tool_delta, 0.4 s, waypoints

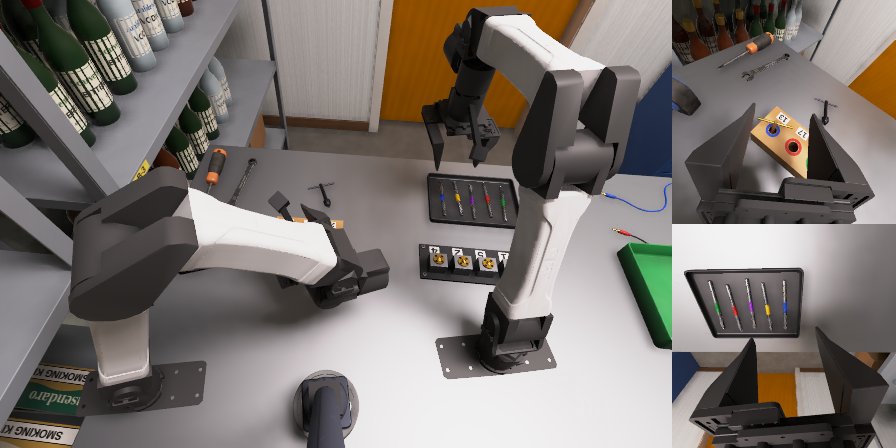R 243 508 512, 3 100 3, -100 3 -8, 75. L -92 520 389, -39 43 81, 89 -4 45, 69. Camera 635, 0 81 58, 100 0 0

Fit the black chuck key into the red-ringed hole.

R500500500 L529520513508462479499
